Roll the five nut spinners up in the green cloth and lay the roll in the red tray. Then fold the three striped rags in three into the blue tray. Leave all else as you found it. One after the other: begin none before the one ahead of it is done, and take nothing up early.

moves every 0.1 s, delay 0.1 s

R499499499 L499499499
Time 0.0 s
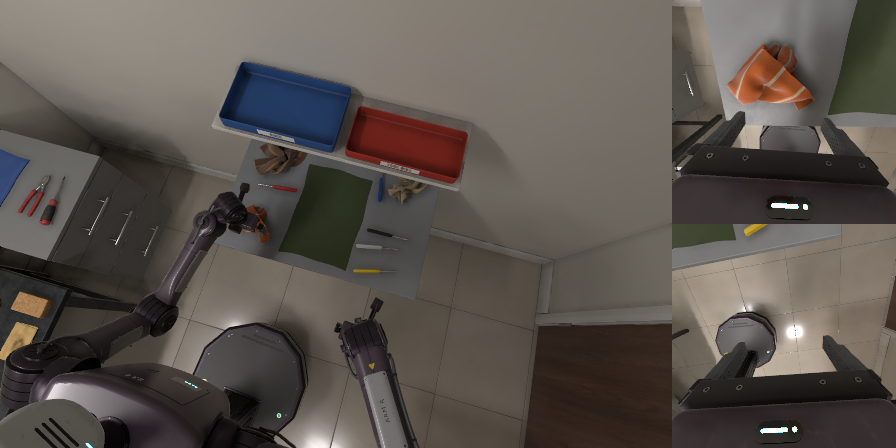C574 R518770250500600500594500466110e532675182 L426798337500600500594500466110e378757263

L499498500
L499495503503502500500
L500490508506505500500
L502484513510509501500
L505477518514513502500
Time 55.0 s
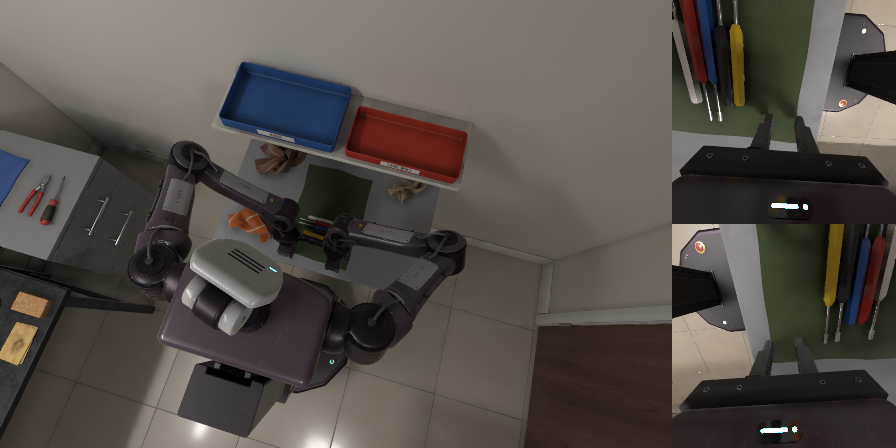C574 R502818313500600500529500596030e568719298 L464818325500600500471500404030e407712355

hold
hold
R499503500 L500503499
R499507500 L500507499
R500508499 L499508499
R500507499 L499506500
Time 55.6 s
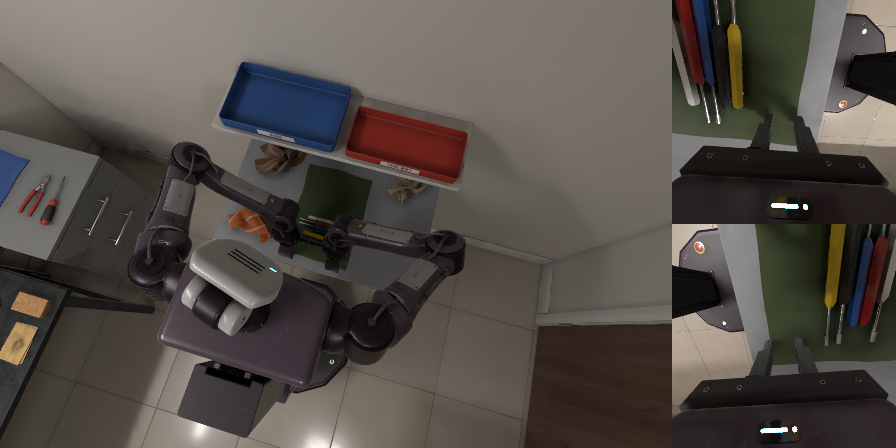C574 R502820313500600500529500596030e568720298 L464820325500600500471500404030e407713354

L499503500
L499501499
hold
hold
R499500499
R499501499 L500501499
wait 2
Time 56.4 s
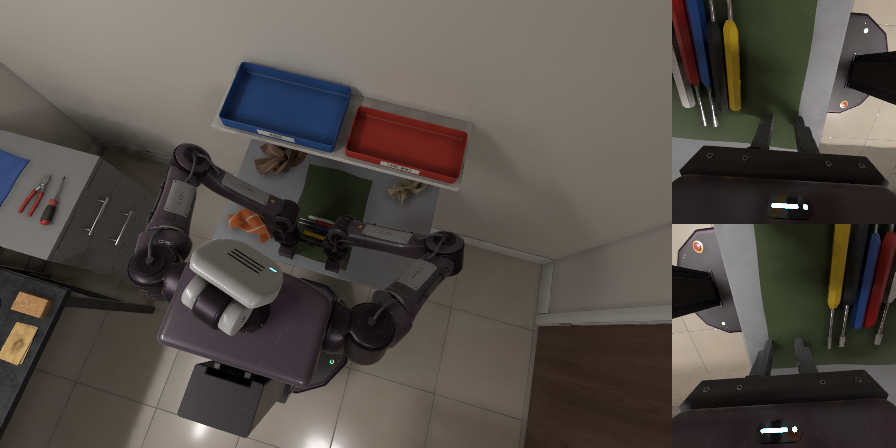C574 R502822313500600500529500596030e568721298 L464822325500600500471500404030e407714354

hold
R500502499
hold
R499501499 L499502499
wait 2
R500501499500500500493 L500502499500500500493
hold
L499501499
R500501499500500500504 L499501499500499500504
R500502500500500500493 L500501500500499500493
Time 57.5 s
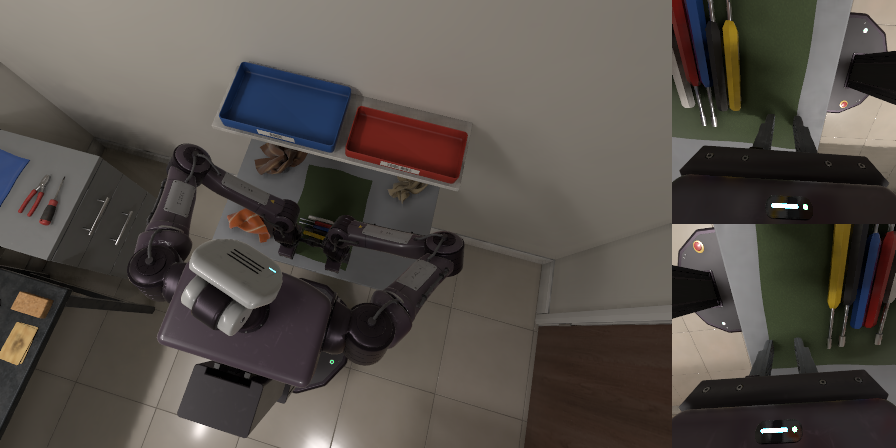C574 R502822313500600500529500596024e568721298 L464822325500600500471500404023e407714354

hold
R500501500
L500502500500500500504
R500501500501500499493 L499502500500500500494
hold
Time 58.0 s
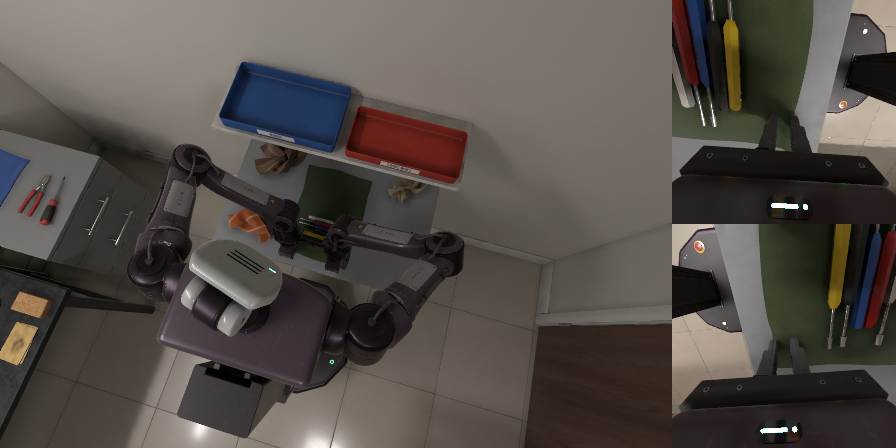C574 R502822313500600500529500596017e568721298 L464822325500600499471499404017e407714354

R500502500500500500497 L499501499501500500494
hold
R500501500500500500497 L500502500
L499502500500500500496
hold
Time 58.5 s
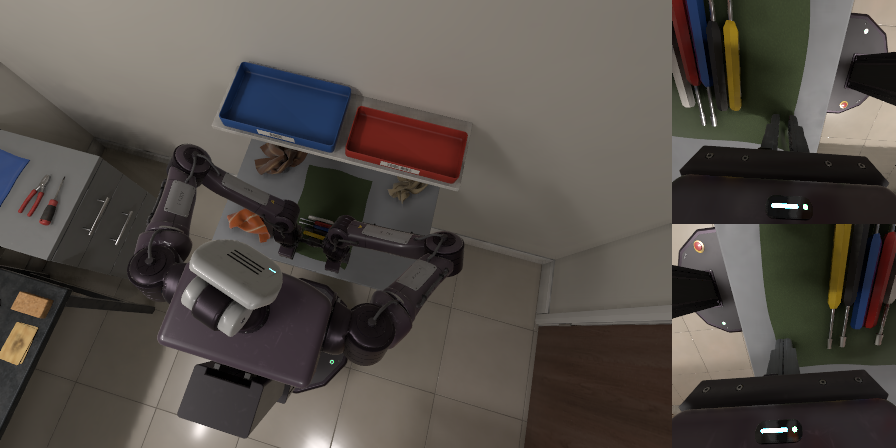C574 R502822313500600500529500596000e568721298 L464822325500600500471500404013e407714354

L499502500500500500497
hold
L499502500500500500497
hold
L499502499500500500497
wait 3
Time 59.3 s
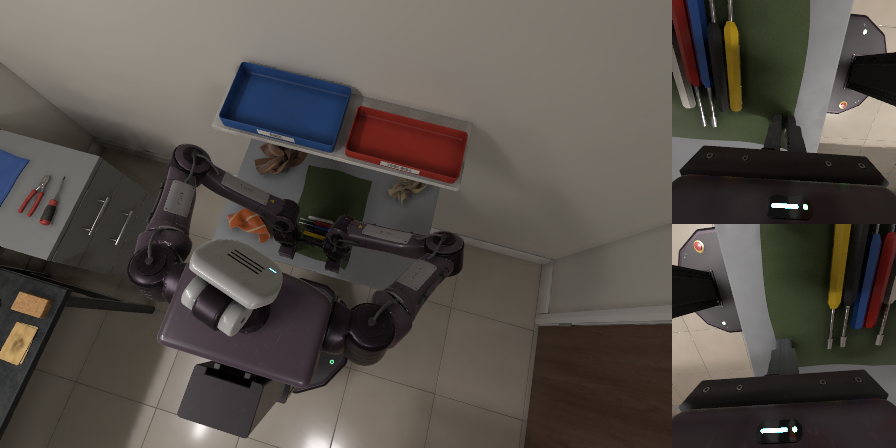C574 R502822313500600500528500596000e568721298 L464822325500600500471500404007e407714354

hold
hold
hold
R500502500
hold
hold
R500501499
hold
hold
hold
L498501499
R500502500
L499502500
R500501499
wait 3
R500502500
hold
hold
R500501499
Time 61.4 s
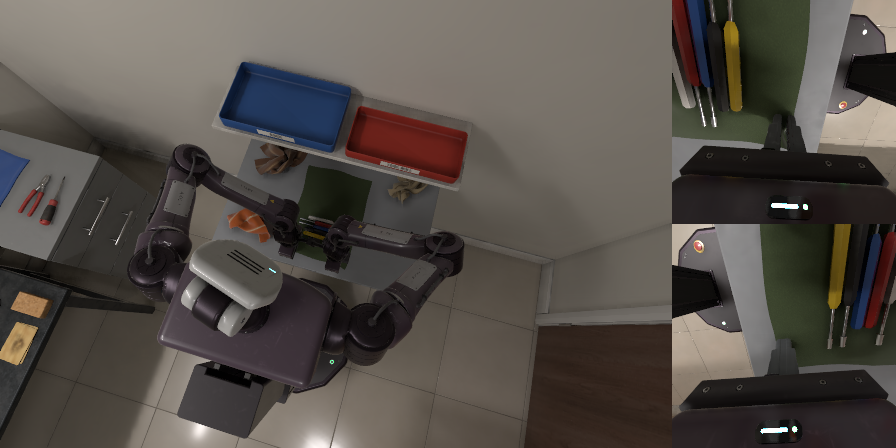C574 R502822313500600500529500596000e568721298 L464822325500600499471500404007e407714354

hold
hold
hold
R500502500
hold
hold
R500501499
hold
hold
hold
R500502500
hold
hold
R500501499
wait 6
R500498500
R500497500
R500496500
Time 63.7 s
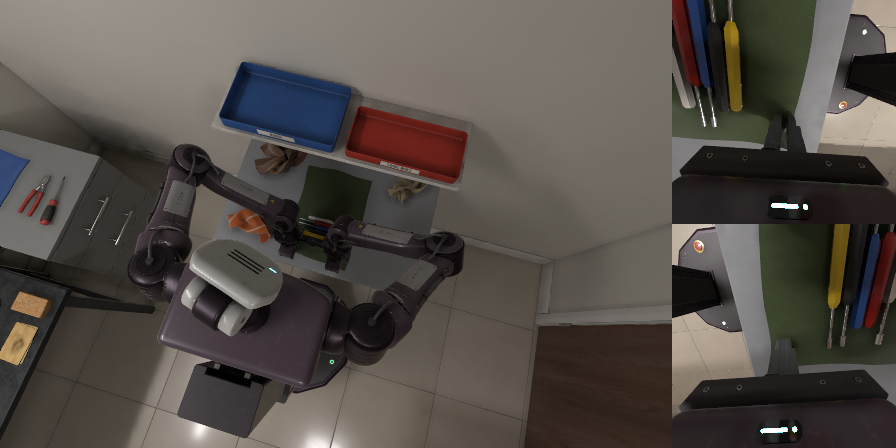C574 R502821313500600500529500596000e568721298 L464822325500600499471499404007e407714354

R499495499
hold
hold
R500499499500501499500
hold
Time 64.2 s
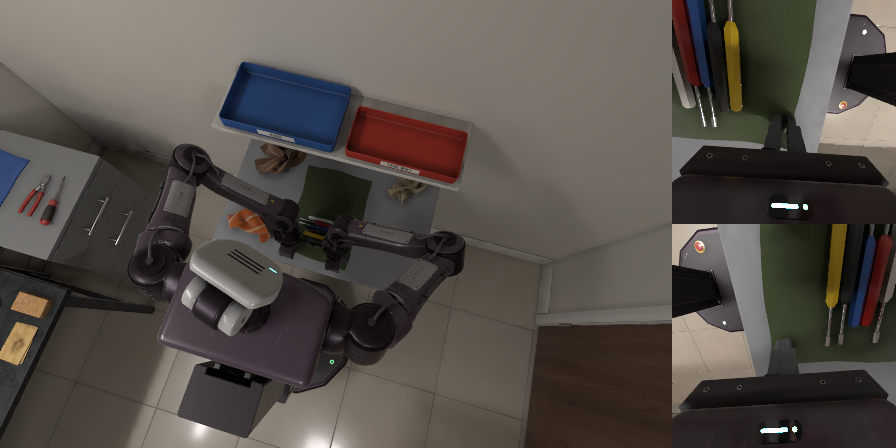C574 R502820313500600500529500596000e568720298 L464822325500600499471499404007e407714354

R499500500500500500500
hold
hold
L499500499
hold
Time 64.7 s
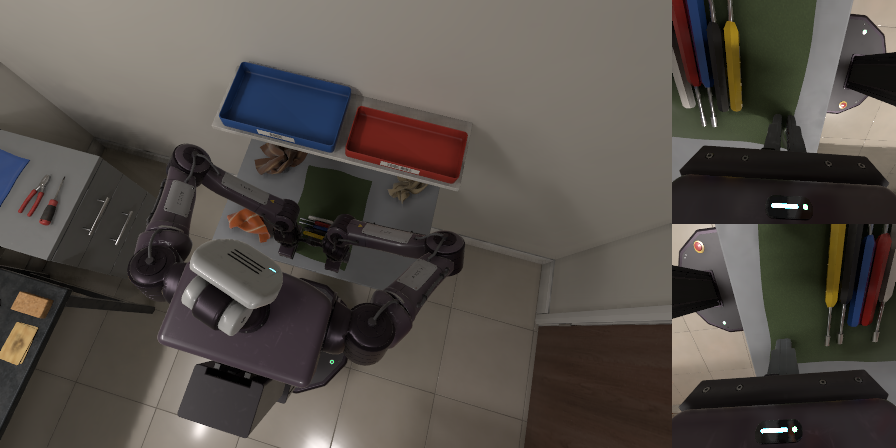C574 R502820313500600500529500596000e568720298 L464822325500600499471499404007e407714354

hold
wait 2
R500499502500500500540
R501498504500500500540
R501499505500500500540 L500500500
R501500504500500500540
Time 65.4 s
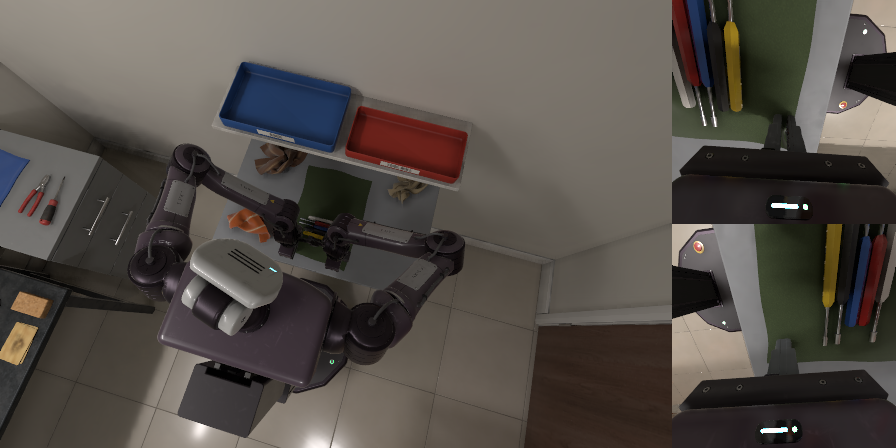C574 R502820314500600500529500596000e568720298 L464822325500600500471500404007e407714354

R500502502500500500540
R500503500501500500537
hold
R500500499500500500500
hold
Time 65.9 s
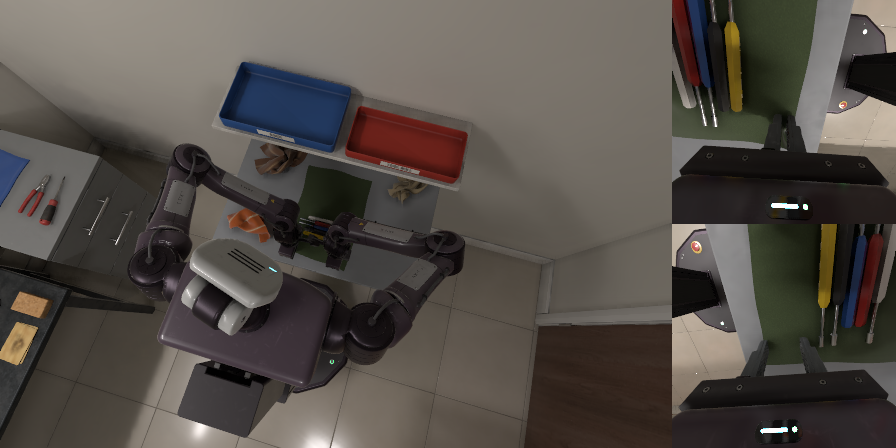C574 R503821315500600500529500596046e568720298 L464822325500600500471500404007e407714354

L499500499
R499500499
R499502499 L499500499500500500497
R499504499 L499500499500500500504
hold
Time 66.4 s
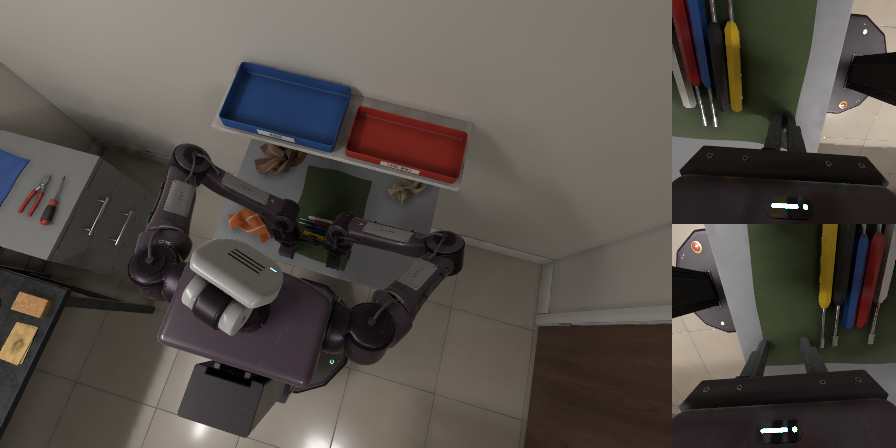C574 R503821315500600500529500596046e568720298 L464822325500600500471500404007e407714354

hold
L499500499500500500504
R500501499
hold
hold
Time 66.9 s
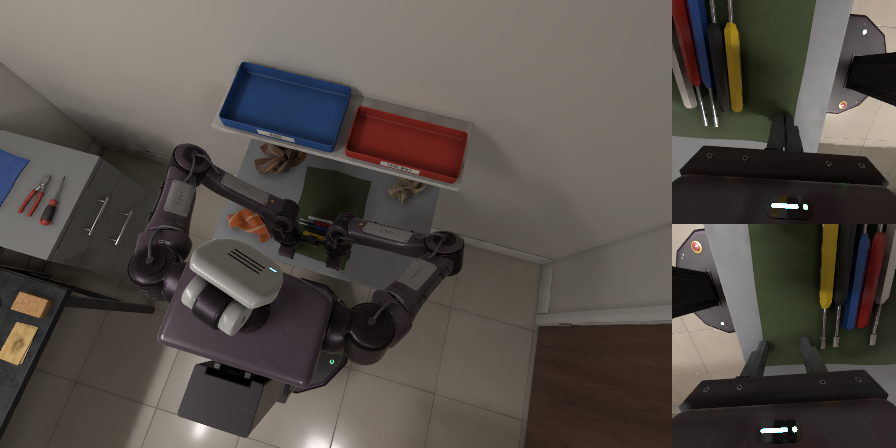C574 R502822315500600500529500596046e567721298 L464822325500600499471500404002e407714354

hold
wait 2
R500502499500500500493
hold
hold
R500501499500500500493
